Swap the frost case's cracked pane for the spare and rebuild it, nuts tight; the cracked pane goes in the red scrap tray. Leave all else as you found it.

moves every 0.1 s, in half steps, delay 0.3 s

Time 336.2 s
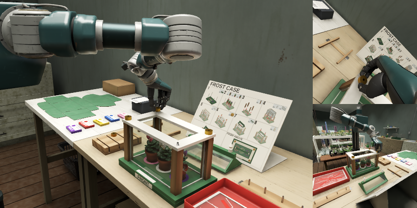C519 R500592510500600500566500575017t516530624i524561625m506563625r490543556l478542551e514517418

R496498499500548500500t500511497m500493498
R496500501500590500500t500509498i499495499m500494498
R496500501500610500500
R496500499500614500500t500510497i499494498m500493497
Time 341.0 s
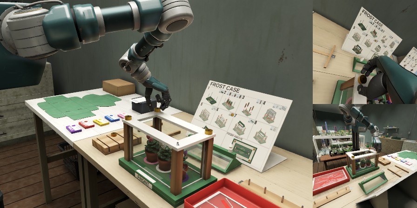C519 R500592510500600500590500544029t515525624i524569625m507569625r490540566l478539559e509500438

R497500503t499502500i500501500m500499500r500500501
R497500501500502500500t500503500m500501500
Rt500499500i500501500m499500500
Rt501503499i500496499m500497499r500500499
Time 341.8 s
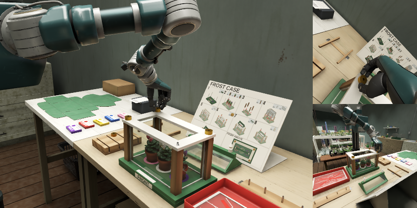C519 R500593510500600500566500575021t515530624i524565625m506566625r490540565l479539559e512502425

R497500501500590500500t500507498i499498499l501501497
R497500501500610500500i499497499r500500497
R497500501500614500500t501508498i499496499m500496499r500500497l500500498e477528583
R498500499500614500500t502509497l500500498
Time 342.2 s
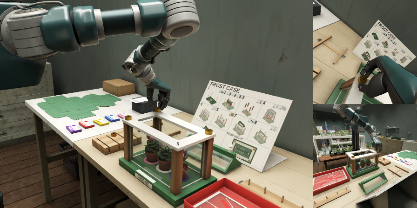C519 R500593510500600500577500563020t515531624i524565625m506566625r490540562l479539556e512503428

R497500497500614500500t502510497m500495498r500501497l500500498
R497500497500614500500i500495499
R497500497500614500500l500501499
R497500497500614500500e473512548
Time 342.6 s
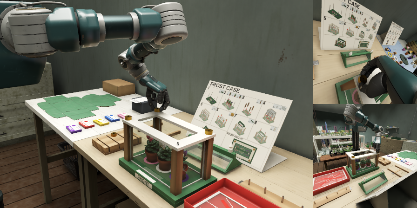C519 R501593510499600500597501474019t515531624i523565625m506565625r490540559l479540553e507509446

R496500494500614500500m499496499r499501499l500501499e475498542
R496500494500614500500e482510528
R497500495499614502500
R496500494501614503500t500511497m500499500r500502499l500501499
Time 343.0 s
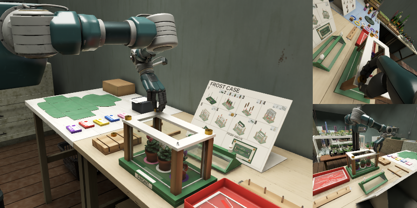C519 R501593510500600500543500410018t516531624i525564625m506564624r490541557l479541552e501516457

R496500494502614501500
R496502494500614500500
R496502494500614500500t500512497
R496502494503614499500i499498499
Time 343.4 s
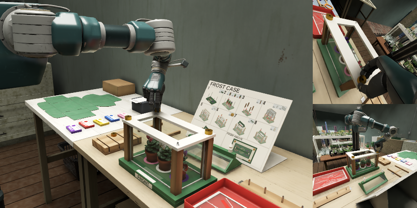C519 R501593510500600500459500409018t516529624i524563625m506562624r490543556l478542551e500520459

R493502496503614499500
R493502496502614501500t504513497
R494502498502614501500
R494502498503614499500
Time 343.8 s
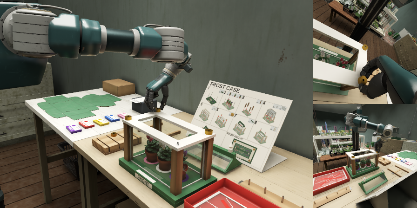C519 R501593510500600500404500471018t513529624i524562624m506563624r490543556l478542551e506524447

R492500497503606499500t504510498
R492500497502566501500t501503500i500499500m500499500
R494500500502514501500t500498500i500499500m500499500
R494500500501454498500t501497500i500501500m500500499
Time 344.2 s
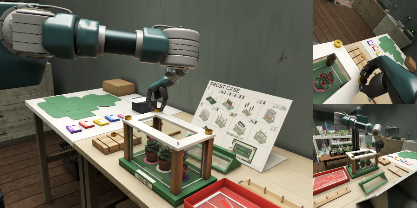C519 R501593510500600499410500544018t512530624i524563624m506564624r490543556l478542551e513524425

R494500498501408498500t501497500i500502500m500501500
R496498499501388498500t501497500i500503500m500502500
R497498501501384498500t500497500m500503500
R496498501500384500500
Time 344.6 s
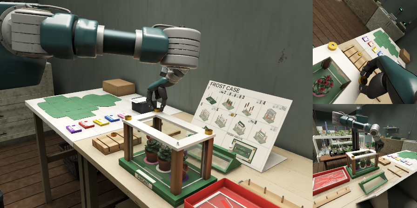C519 R500593510500600500413500549022t512528624i524563625m505565625r490543556l478542551e513523421

R496498501498384499500
R498498499499384497500
R498498499499384497500
R498498499499384496500t499502499
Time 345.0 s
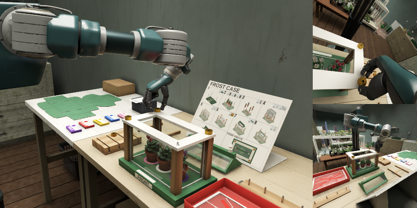C519 R500593510499600501406499466028t512524624i524566625m506568625r490543556l478542551e508525443

R500498500501384496500t500501500i500501500r500499502l500499501e481470538
R501498498501384498500t501500500i500502500m500501500r500498504l500498504
R501496498499386497500t502499500r500499503l500499503
R497498501499386497500i500502501m501501501r500498506l501499505
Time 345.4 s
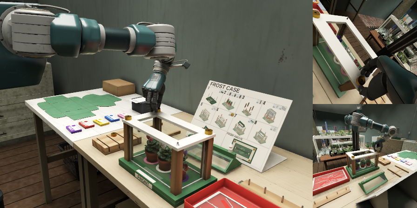C519 R500593510499600500465500406028t512524624i524566625m506568624r490543556l478542551e501523457

R497498501499386497500t502500501i500502501m501501501r500499505
R497498501499386497500r500500504
R498498499500386500500t501500500r500500502l500500502
R498500499500388500500r500500502
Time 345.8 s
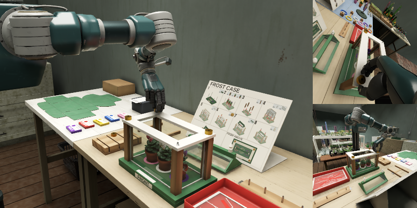C519 R500593510500600500549500413030t514524624i524569625m506569625r490541561l478540555e500515458

R498500499500388500500l500500502
R497500501499388497500r500500502e523460436
R497498501499386497500t500502500i500498500m500498500l501499502
R497500501500386500500t501503499i500497499m500498499l501499501e526488410
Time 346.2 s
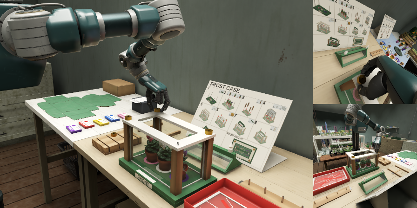C519 R501593510500600500598500480031t515524624i524569626m507570625r490541565l478540558e505506450

R498502499500396500500t500501501i500497500m500498500e526508403
R500500500500436500500t500503501i500495500m500495500
hold
Rt500505500i499500500m500495500
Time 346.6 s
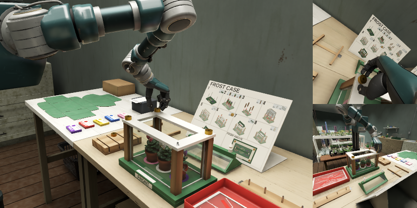C519 R500593510500600499579501561027t515526624i524567625m506568625r490541566l479539560e510500433

Rt500506500i500502500m500495500
Rt500503500m500500499
Rt501505498i500495499m500498498r500500499
Rt501509497i499492499m500495498r500500497l500500498
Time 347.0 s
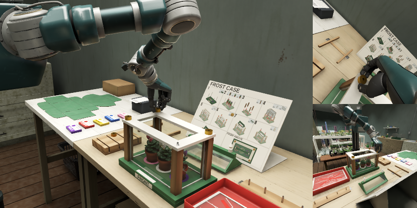C519 R501593510500600499567501574021t515528625i524565626m506564626r490541566l479539560e512500426

Rt501512496i499491498m499492497
R497498501500510500500t501510497i499494498m499494498r500500497l501500497
R496498499502548501500t501508498i499496499r500500497l501501497
R496498501502590501500m500496499r500500497
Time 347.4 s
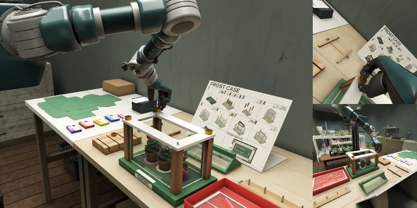C519 R501593510500600499567501574019t515530624i524564626m507563625r490541564l479539559e512500426

R496500501500610500500r500500497l500500498
R496498501498614499500t501509498i499495499r500500497l500500498
R496498499500614500500t501510497m500495498l500500498
R496500499500614500500t501512497i499494498m500494498r500501497l500501498
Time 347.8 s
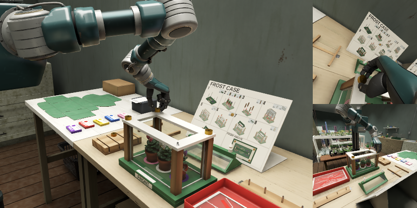C519 R501593510499600501589501546018t515530624i524564626m506563625r490541561l479540556e511503433

R497500497500614500500l500501498
R497500497499614502500t501510497m500495498
R497500497499614502500t501512497m500495498r499501499l500501499
R495500496500614500500r499501499l500501499e477514539
